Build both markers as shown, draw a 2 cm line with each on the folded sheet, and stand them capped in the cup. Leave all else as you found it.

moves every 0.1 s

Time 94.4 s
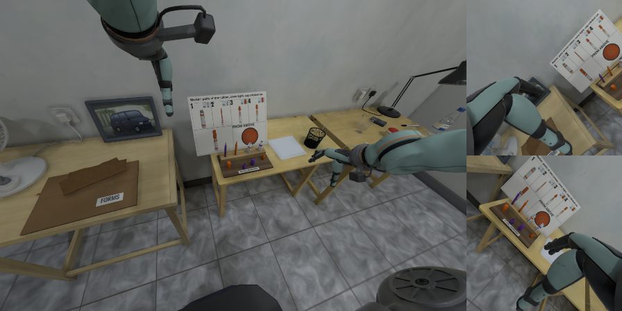C547 R577592325500600500469500595080t513490603i518589604m503590605e611499255 L470538324500600500531500405081t513510603i518411604m503410605e418491255

R499498499 L499499498
B501498500
L499498499 B504493498
R501499499 B508486496
B513478495
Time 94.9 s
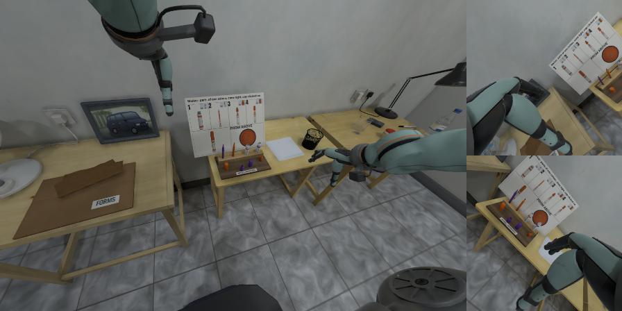C547 R577592326500600500469500595080t513490603i518589604m503590605e611499256 L470538325500600500531500405081t513510603i518411604m503410605e418492255

B517472494
B520466493
B523460491
B526454489
B528450489
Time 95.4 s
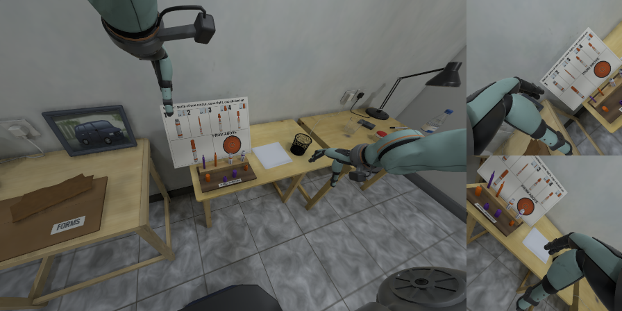C547 R577592325500600500469500595080t513490603i518589604m503590605e609499254 L470538325500600500531500405081t513510603i518411604m503410605e416492253

B531447488
B533444487
B533441487
B534440487
B535440486
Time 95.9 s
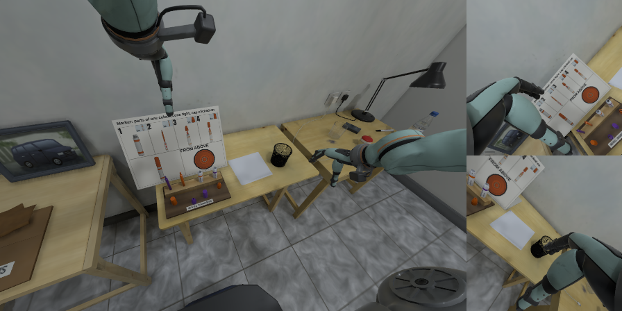C547 R577592325500600500469500595080t513490603i518589604m503590605e611498255 L470538325500600500531500405081t513510603i518411604m503410605e418491255

B534441486
B533442487
B531445488
B530448488
B528452489
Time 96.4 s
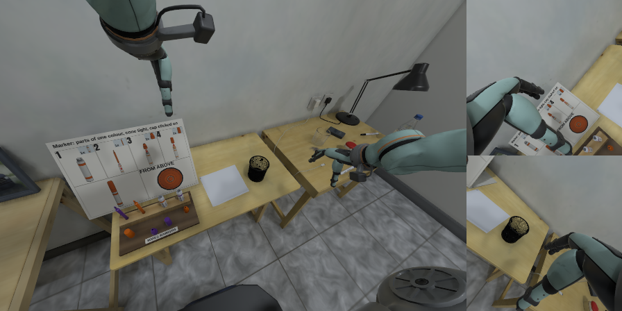C547 R576592325500600500469500595080t513490603i518589604m503590605e608498253 L470538324500600500531500405081t513510603i518411604m503410605e415491252

B525457490
B521462491
B518468493
B515475495
R498498497 B511482496
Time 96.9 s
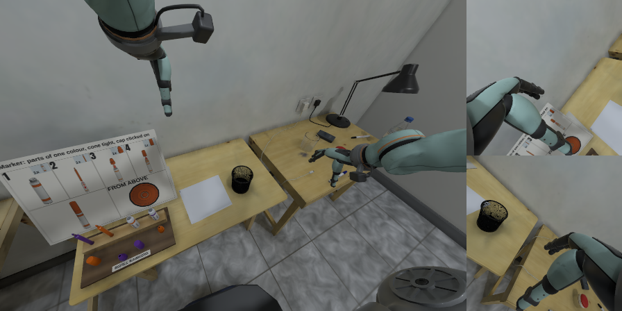C547 R576592325500600499469500595080t513490603i518589604m503590605e609498254 L469538324500600500531500405081t513510603i518411604m503410605e416491253

B506489497
B503495499
hold
hold
hold
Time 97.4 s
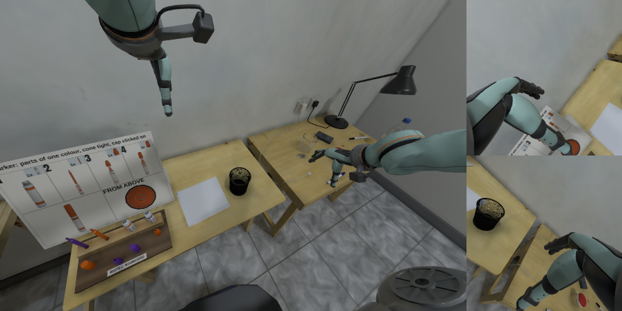C547 R576592325500600500469500595080t513490603i518589604m503590605e611498255 L470538324500600500531500405081t513510603i518411604m503410605e418491255

hold
hold
L501501498499500498500
L505505495498500494500
L511510493495500489500
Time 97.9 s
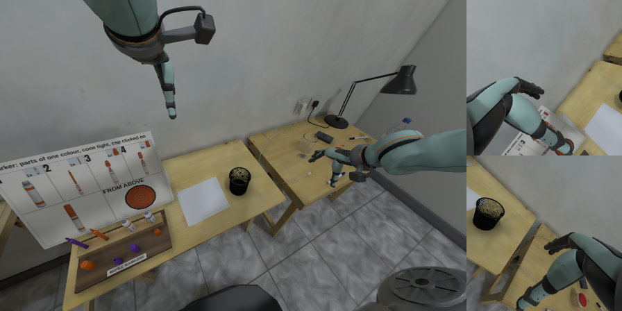C547 R576592325500600500469500595080t513490603i518589604m503590605e611499255 L472540323506600497531495405081t513510603i518411604m503410605e417493256

L517516490492500483500e493513509
L524519487489500477500e490517510
L530518483485499471500e485524512
L534514479481496465500e482530513
L536507476477493460500e479535512
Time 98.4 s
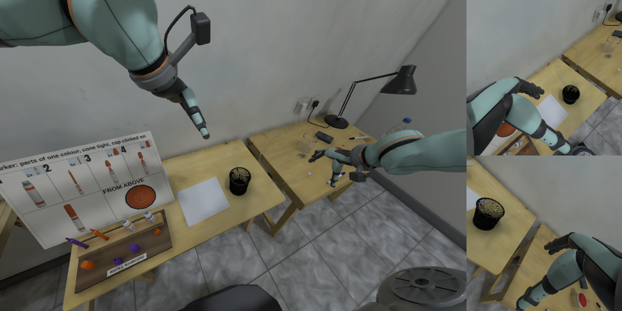C547 R577592325500600500469500595080t513490603i518589604m503590605e611499255 L487548316549584476524461411081t513510603i518411604m503410605e410503261

L535496475473490455500e476542511
L529483478468486452500e474546508
L520471484463483449500e473551504
L506461494458480448500e472555499
L488457507452478447500e472557493
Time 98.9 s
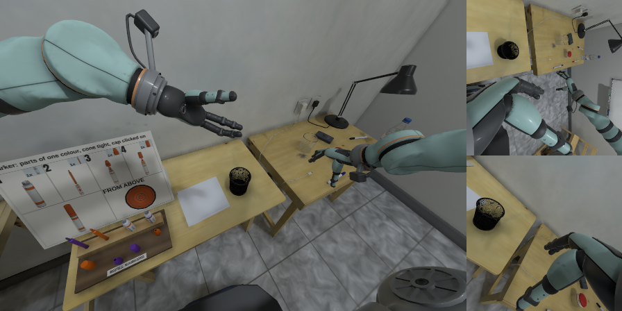C547 R577592325500600500469500595080t513490603i518589604m503590605e611498255 L503535307596492474481412457081t513510603i518411604m503410605e397527264

L469459519446477446500e473559487
L450468529442477446500e475561481
L432483536440478447500e477560474
L420503538438480447500e479558468
L415525534437482448500
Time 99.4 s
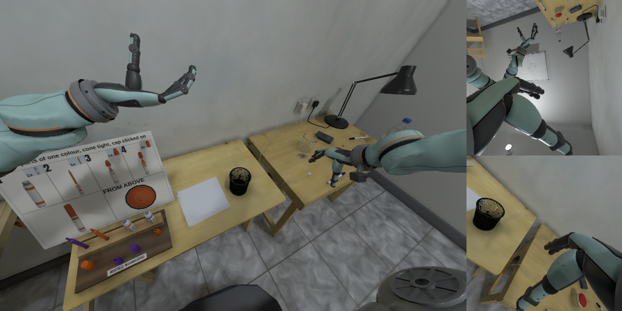C547 R577592325500600500469500595080t513490603i518589604m503590605e611498255 L467522329532440573406471518081t513510603i518411604m503410605e383556251

L414545525438483449500
L419560511440484450500
L428570496442486453500e491536451
L438575482444486456500e494529450
L449575469447485460500e496523450
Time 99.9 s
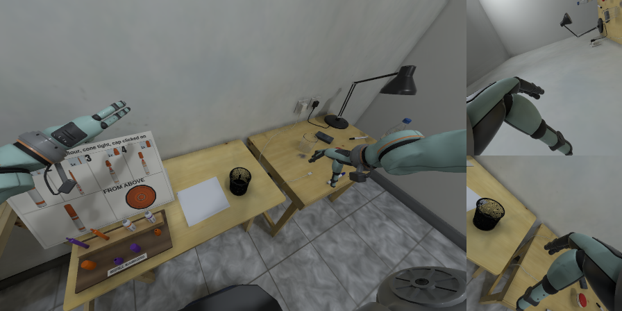C547 R577592325500600500469500595080t513490603i518589604m503590605e611499256 L426562330493539592422555470081t513510603i518411604m503410605e376577225

L459571458451485464500e497516451
L466564449454486470500e498509453
L468556445457486478500e498501455
L467546444462487488500e499494461
L468535447468489495500e499490467
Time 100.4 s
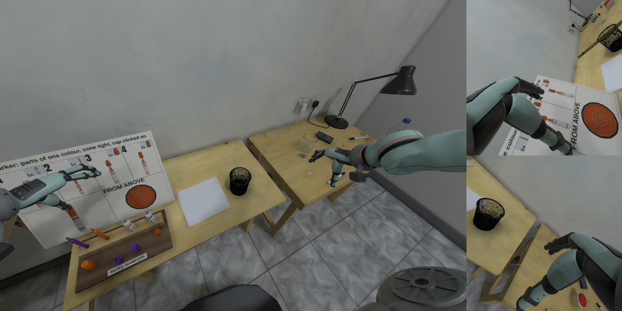C547 R577592325500600500469500595080t513490603i518589604m503590605e611499256 L407595300504593536460534415081t513510603i518411604m503410605e375580199

L472525452473492499500e498487474
L476517459477494502500e498487480
L482511466482496502500e499488486
L487507473486497502500e499490490
L492504482491498502500e499492495
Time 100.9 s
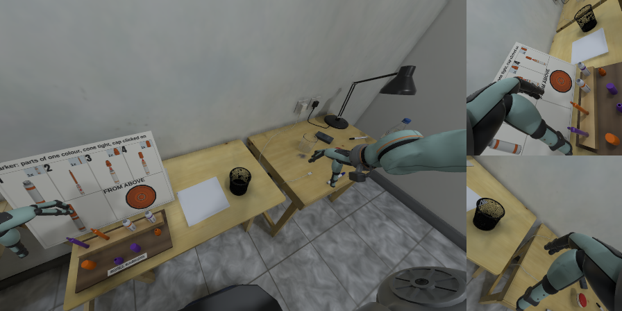C547 R577592325500600500469500595080t513490603i518589604m503590605e611499256 L397604281501600504468505405081t513510603i518411604m503410605e375575187

L496500491495499501500e499496499
L499499496e499498501
hold
hold
hold
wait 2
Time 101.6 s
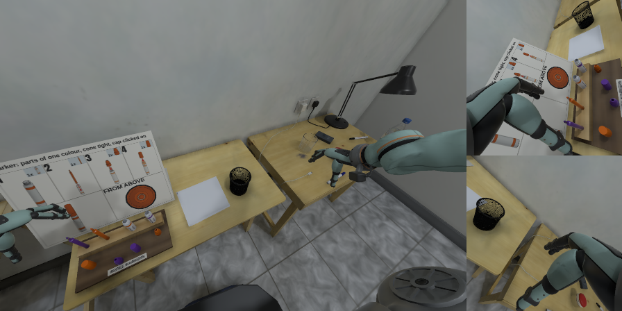C547 R577592325500600500469500595080t513490603i518589604m503590605e611499256 L396604279500600500469500405081t513510603i518411604m503410605e374573186

L501497499
hold
hold
hold
R500499499500499499500
R499502499501495497500
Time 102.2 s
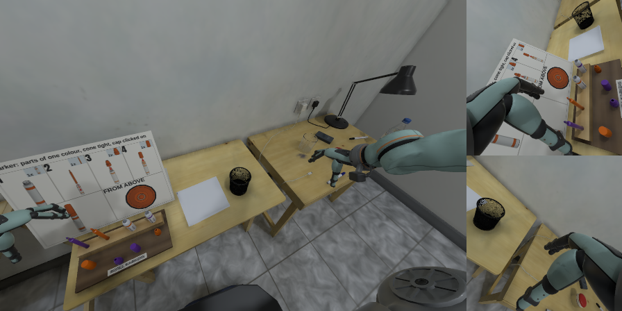C547 R577592325501600500468501595080t513490603i518589604m503590605e611499256 L396604279500600500469500405081t513510603i518411604m503410605e374573186

R497507500502489494500e511513506
R494511501503483491500e516520510
R491514503505476487500e517526514
R486517505508470483500e518533518
R480518508511464480500e517540523
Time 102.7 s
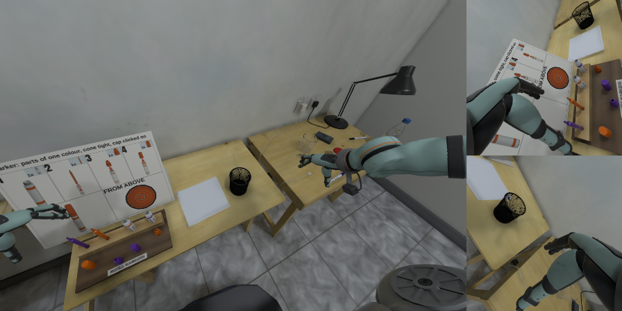C547 R572600327520597512435504576080t513490603i518589604m503590605e619511262 L396604279500600500469500405081t513510603i518411604m503410605e374573187

R472516512514459477500e514545529
R463512516518455474500
R454507519523451472500
R445502519527449469500e491556544
R440500513529449464500e479553548
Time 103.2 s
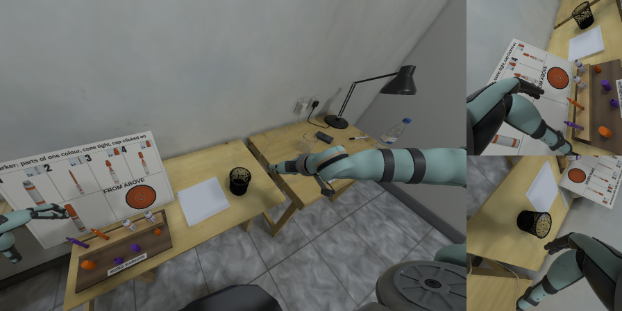C547 R550605339528566570406534506080t513490603i518589604m503590605e621539282 L396604279500600500469500405081t513510603i518411604m503410605e374573186

R439502502529449457500e468551549
R439503491529448452500e459549546
R437498483530447449500e450546541
R433491475533448448500e441539538
R431484468536449449500e435531533
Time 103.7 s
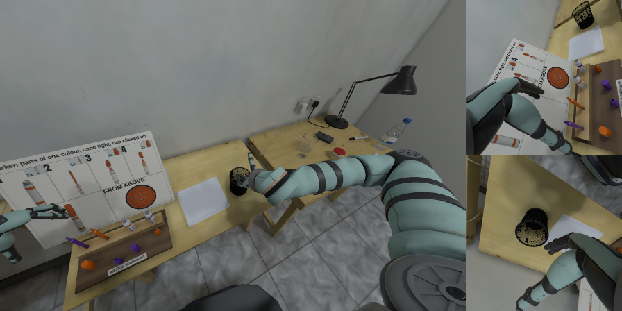C547 R517604336478514596476595480080t513490603i518589604m503590605e597564306 L396603278500600500469500405081t513510603i518411604m503410605e374573186

R432478461538451451500e433525526
R436474455540455455500e432519519
R443472451541459459500e434514511
R451473448540465464500e439510505
R461476449537471471500e445505501
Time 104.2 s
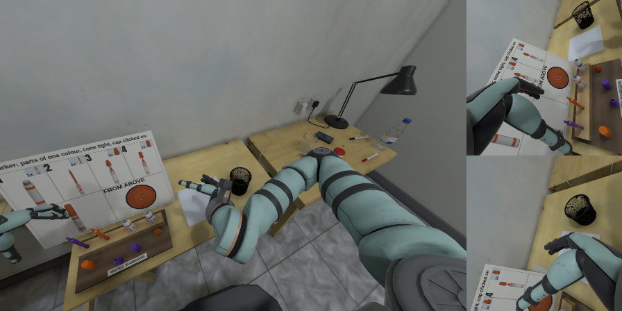C547 R477589308412510546542558570080t513490603i518589604m503590605e561574315 L396604278500600500469500405081t513510603i518411604m503410605e375573186

R470480453533476477500e453502498
R478484459528481482500e462500496
R486486467523486487500e471497496
R492489476516491491500e479495498
R496494487509495495500e489496499
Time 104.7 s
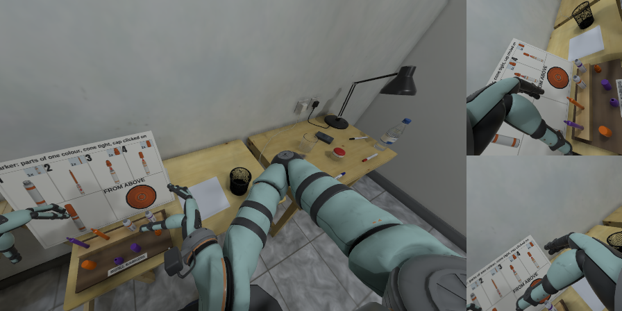C547 R465582287406524523525503597080t513490603i518589604m503590605e541576313 L396604278500600500469500405081t513510603i518411604m503410605e375573186

R499497495
hold
hold
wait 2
R502498499
R503497498
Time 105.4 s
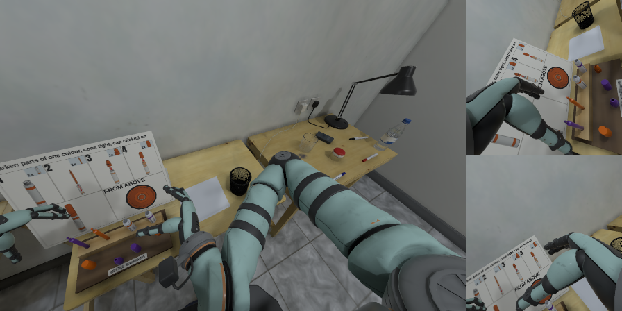C547 R465581286406525522523500597080t513490603i518589604m503590605e540576313 L396604279500600500469500405081t513510603i518411604m503410605e375573186

hold
hold
hold
R498499506t500505501i500495501m500495500 L498502505t500495501i500505501m500505500
R494500514t500510501i500490501m500489500 L496507510t500490501i500510501m500511500
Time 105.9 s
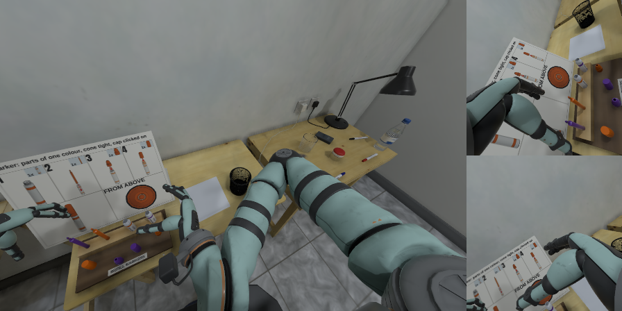C547 R464581288406524522523500597080t513492604i518586605m503587605e540574314 L395605280500600500469500405081t513508604i518414605m503413605e375574187

R490507522t500511501i500488501m500488500 L497520509t500489501i500512501m500512500
R488516525t500513500i500488500m500488500 L499532504t500487500i500512500m500512500
R492529518500499500500t500512500i500489500m500488500 L500528501t500488500i500511500m500512500
R498541508t500512500i500489500m500488500 L501518500t500488500i500511500m500512500e507517501
R501547503t500512500i500489500m500488500 L501509500t500487500i500511500m500512500
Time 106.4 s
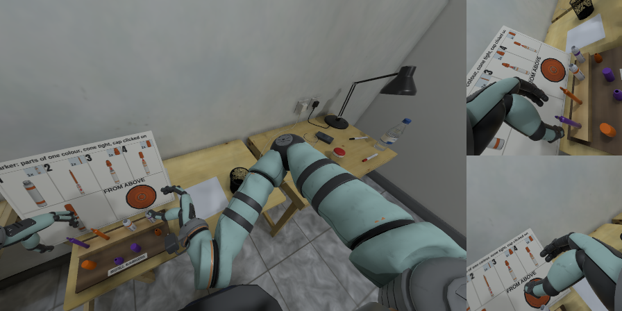C547 R459597297405524522522500597045t513510605i518568606m503568605e540564316 L394618282501600500469500405045t513490605i518432606m503432605e378583189

R501548502t500506500i500497500m500499500 Lt500488500i500512500m500512500
R500548502t501518497i500490498m500495499 L501498499t500490500i500508500m500508500
R500547502t500501500i500497500m500497500e490518490 Lt500497500i500506500m500505500
R500544502t500506499i500493499m500495499e490517490 Lt500497500m500503500
R500539502t501517495i500487497m500491498e491517490 Lt500492498i500507498m500504499
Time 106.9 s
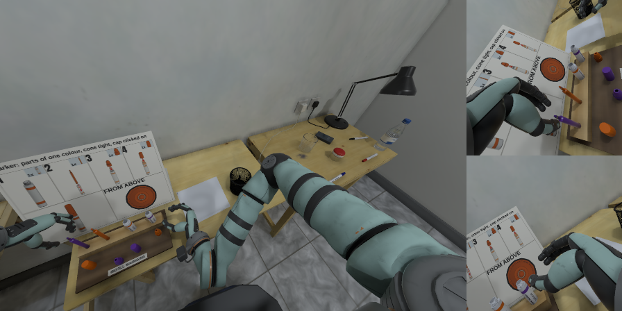C547 R458624299405523522522500597026t513521604i518558605m504561605e535576311 L394619282500600500469500405024t513479605i518443606m504443605e378583189

R501528502t500497500i500501500m500499500 Lt500498500i500501500m500502500
R501517501
R501507500i500509502
R501501499
hold
hold
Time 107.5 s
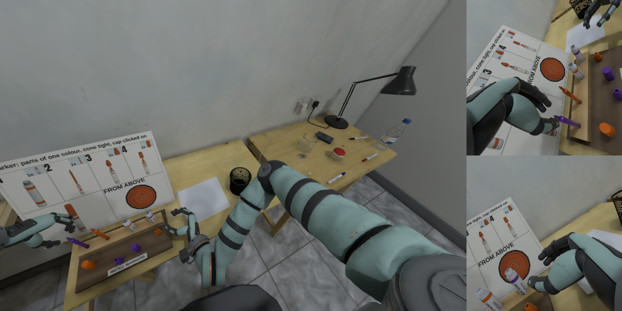C547 R458631299405524522522500597030t513518604i518561605m503561605e533580309 L394619282500600500469500405021t513478605i518444606m504444605e378583189

hold
R501497500 L501497500
Re500505505 Le497503502
R501499499e501509507 L501499499e496505502
R501500500e501508505 Le496504502
hold
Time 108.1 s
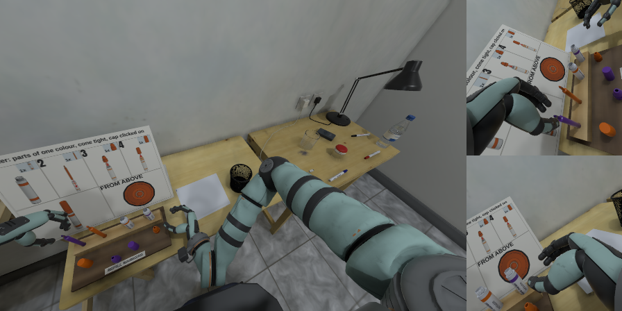C548 R459627297406525522523500597030t513518604i518561605m503561605e535579309 L395615280500600500469500405021t513478605i518444606m504444605e378580187

hold
hold
hold
hold
L501505500
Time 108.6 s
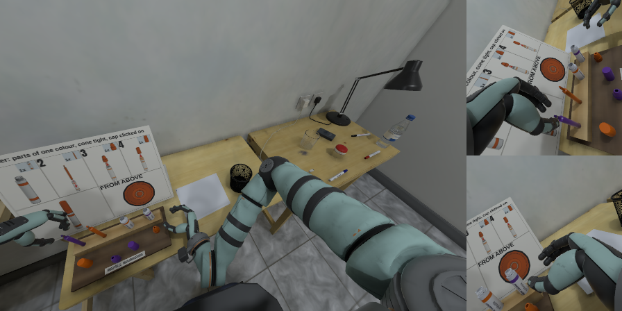C548 R459627297405524522523500597030t513518604i518561605m503561605e535579309 L395614280500600500469500405021t513478605i518444606m504444605e378580187

L501511500
L501514499
L501516499500500501500
L501514500
L501510500
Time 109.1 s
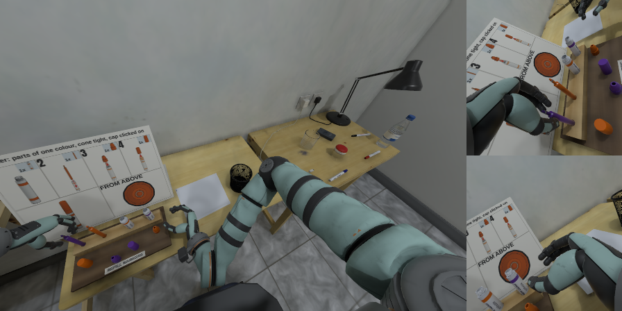C548 R459627297405524522523500597030t513518604i518561605m503561605e535579309 L395623280500600500469500405021t513478605i518444606m504444605e380585187

L502505499
hold
hold
Lt500497500i500504500m500503500
Lt500495500i500506500m500505500
Lt500495500i500506500m500505500
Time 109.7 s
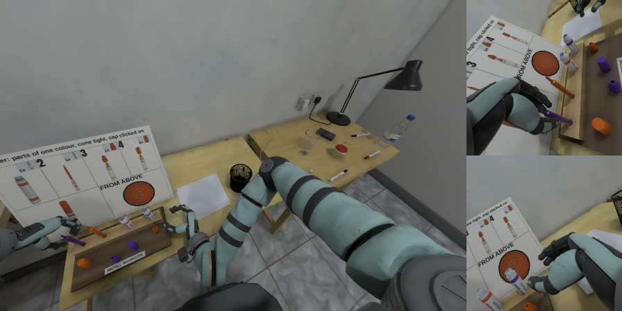C548 R459627297405524522523500597030t513518604i518561605m503561605e535579309 L395625280500600500469500405016t513475605i518447606m504446605e381586186

Lt500495500i500506500m500505500
Lt500495500i500506500m500505500
Lt500495500i500506500m500505500
Lt500495500i500507500m500505500
Lt500500499i500502499
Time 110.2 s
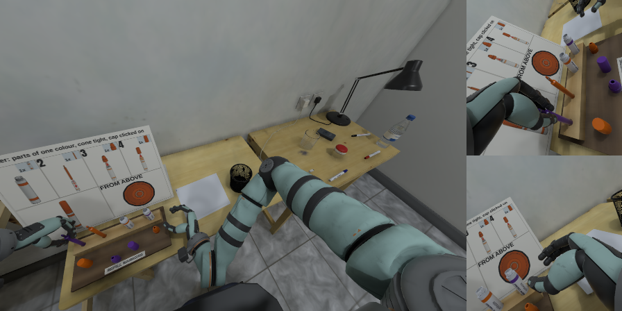C548 R459627297405524522523500597030t513518604i518561605m503561605e535579309 L395625280500600500469500405005t513471605i518454607m503453606e381586186

Lt500497498i500503498m500501499
Lt500496499
Li500500499
Lt501495499
hold
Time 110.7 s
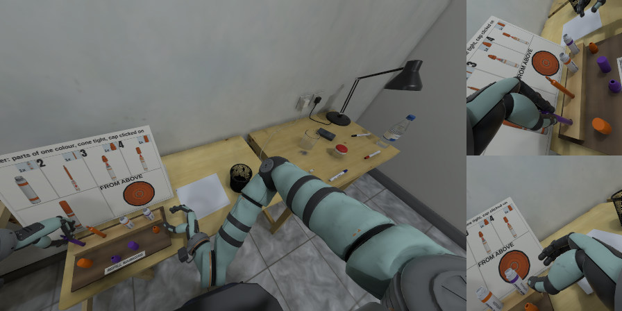C548 R459627297405524522523500597030t513518604i518561605m503561605e535579309 L395625280500600500469500405004t512472605i518457606m503453605e381586186

L501497500
L501490500
L501482499
L501474499e493487503
L501466500e491483505
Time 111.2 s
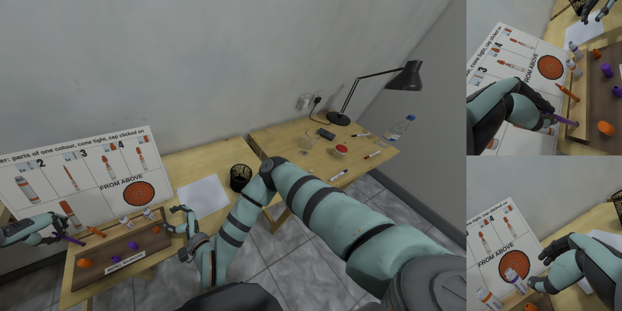C548 R459627297405524522523500597030t513518604i518561605m503561605e535579309 L395616280500600500469500405004t512472605i518457606m503453605e379582187

L501457500500502500500e487473506
L502451500500505500500e486468508
L510451504500509499500e488470515
L520456509500512499500e490474523
L533473515500516500500e493487534
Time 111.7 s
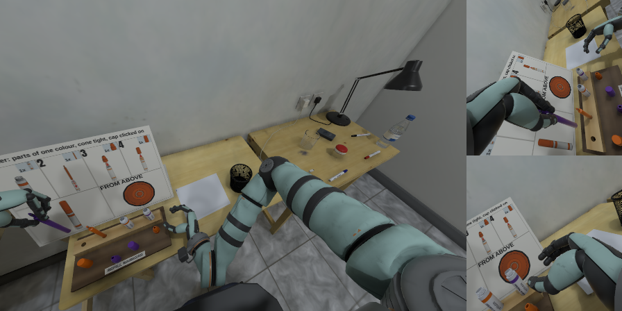C548 R459627297405524522523500597030t513518604i518561605m503561605e535579309 L401592284499600500454500411004t512471605i518457606m503453605e372566194

L543489520500518500500e497502544
L547496523500518499500e502511550
L549498524500518499500e507516553
L550498524501519499500
L549499523501519499500
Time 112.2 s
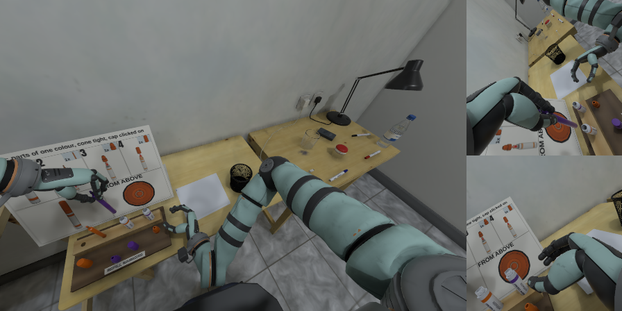C548 R459627297406524522523500597030t513518604i518561605m503561605e535579308 L427591296500600500426500433004t512471605i518457606m503453605e374570220

R501498499 L543505520501517500500
L535512515501514500500
L521516508501509499500
L508515502501504499500
L502509499
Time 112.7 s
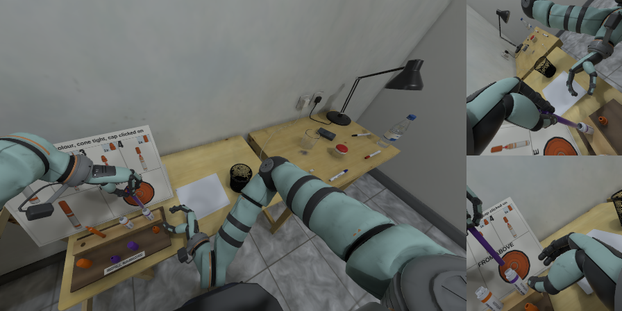C548 R459627297405524522523500597030t513518604i518561605m503561605e535579308 L438598302500600500415500447004t512471605i518457606m503453605e380577234

hold
hold
hold
hold
L501501499499501500500
L502503498
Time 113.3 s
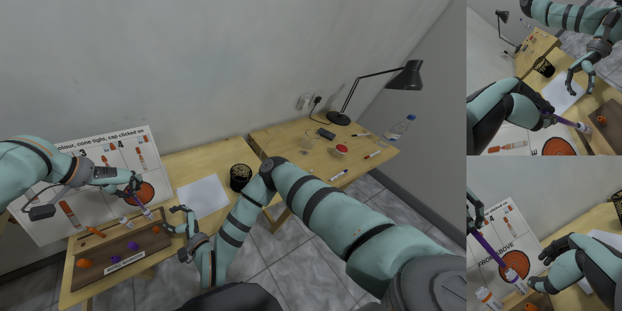C548 R459627297405524522523500597030t513518604i518561605m503561605e535579308 L438599302500600499415500448004t512471605i518457606m503453605e381578233

L502503498
L502502498
L501502499
L501503500
L501503500e504507501
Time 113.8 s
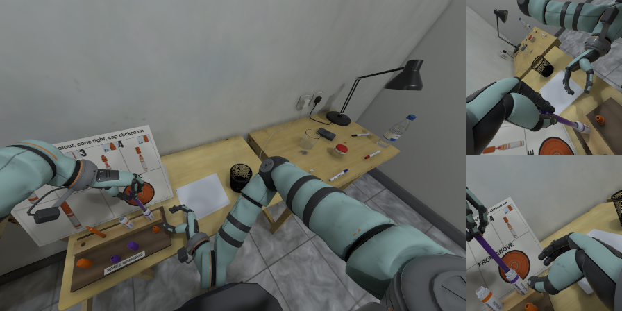C548 R459627297405524522523500597030t513518604i518561605m503561605e535579308 L439602301500600499415500448004t512471605i518457606m503453605e381579233

L501503499
hold
hold
hold
L502507499
L502515499
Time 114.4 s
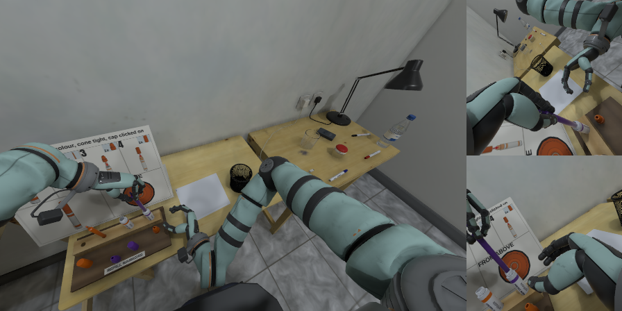C548 R459627297405524522523500597030t513518604i518561605m503561605e535579308 L439604301500600499415500448004t512471605i518457606m503453605e382582232

L502522499
L501527499
L501529499
L502528500500499500500
L501521500
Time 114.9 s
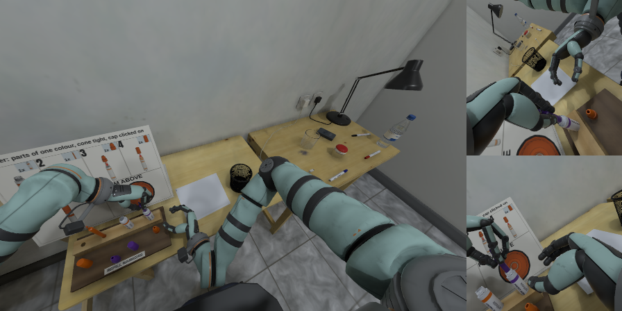C548 R459627297405524522523500597030t513518604i518561605m503561605e535579308 L439619301501600499415500447004t512471605i518457606m503453605e386591228

L501512499t501497499
L501505499t500499500
Lt500501500m500499500e504505501
Lt500501500i500498501m500498500
L501498499t500501500i500497501m500497500
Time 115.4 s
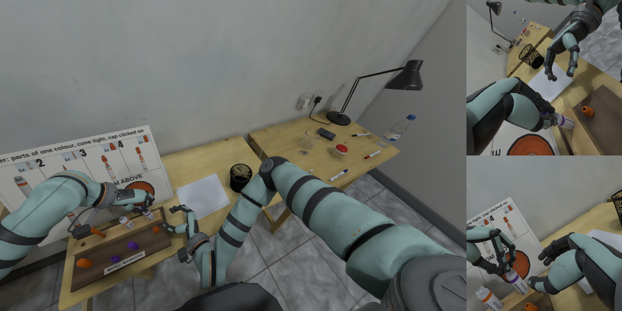C548 R459627297405524522523500597030t513518604i518561605m503561605e535579308 L439623301501600499415500447005t512473605i518458605m503453605e387593227

Lt500502500i500495501m500497500
Lt500505500i500491501m500494500
Lt501507499i500486500m500492500
Lt501504499m500494500
Li500489499
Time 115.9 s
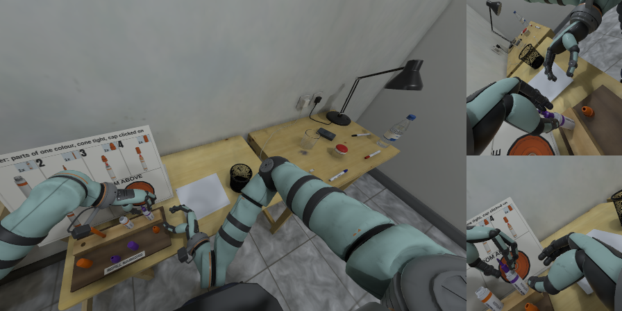C548 R459627297405524522523500597030t513518604i518561605m503561605e535579308 L439623301501600499415500447019t512478605i517449607m503445605e387593227

Lt500499500i500497499
Lt500499500i500500499
hold
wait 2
L501490499
L500480498500501500500t500503500i500497500m500497500
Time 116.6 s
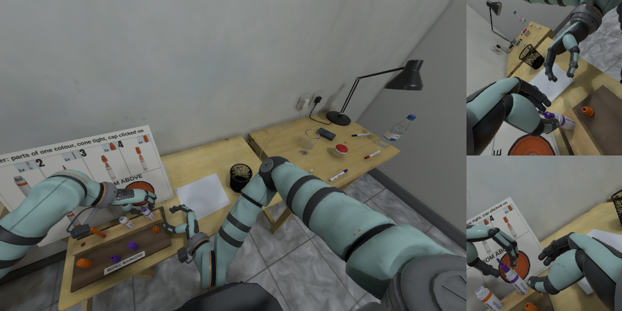C548 R459627297405524522523500597030t513518604i518561605m503561605e535579308 L439622301501600499415500447022t513478604i518443605m503443605e387592227

L497473493500504500500
L492472484500508500500
L484481470500514500500
L477493458500519500500
L474500453500522500500e487490464
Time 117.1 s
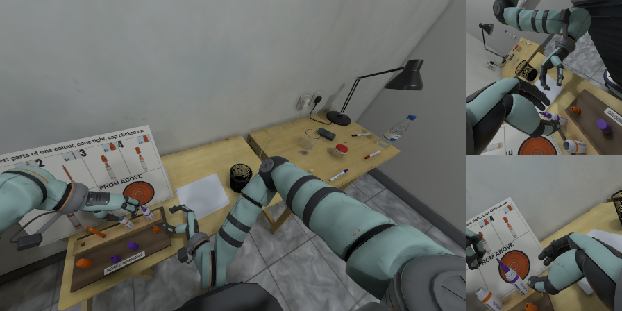C548 R459627297405524522522500597030t513518604i518561605m503561605e535579308 L432612289500600500406500465028t512481604i518441605m503441605e379583219

L475504454499522500500e491492465
L479518462499521500500
L484533471499519500500
L492542483499514501500
L498543494499509501500
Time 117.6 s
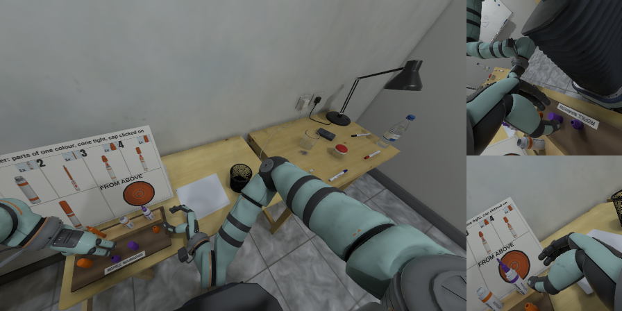C548 R459627297405524522522500597030t513518604i518561605m503561605e535579309 L421625272501600500400501500028t512481604i518441605m503441605e378586205

L501533498500505501500
L501520499500503501500
L501509499
hold
hold
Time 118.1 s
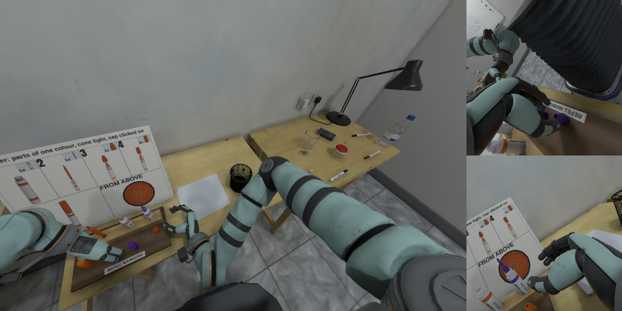C548 R459627297405524522523500597030t513518604i518561605m503561605e535579309 L421636271500600500400500506028t512481604i518441605m503441605e381591205

L501498499
L501499499
L501504499
L501510499e507511500
L501514499
L501516499
